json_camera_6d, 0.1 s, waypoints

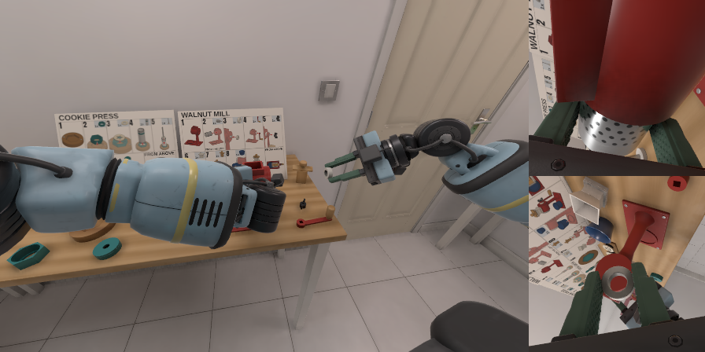R 177 -9 458, -76 32 56, 13 93 -35, 29. L -101 16 491, -47 -19 86, 5 97 24, 58. Base. Camera 434, 0 -83 -55
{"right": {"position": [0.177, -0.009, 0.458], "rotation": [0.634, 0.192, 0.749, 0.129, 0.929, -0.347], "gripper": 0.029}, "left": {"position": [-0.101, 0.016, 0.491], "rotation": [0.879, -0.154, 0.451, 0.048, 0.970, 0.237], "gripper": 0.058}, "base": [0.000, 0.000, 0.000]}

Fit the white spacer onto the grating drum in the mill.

{"right": {"position": [0.176, -0.009, 0.458], "rotation": [0.635, 0.192, 0.748, 0.127, 0.929, -0.346], "gripper": 0.000}, "left": {"position": [-0.094, 0.015, 0.492], "rotation": [0.881, -0.163, 0.444, 0.058, 0.969, 0.240], "gripper": 0.049}, "base": [0.000, 0.000, 0.000]}
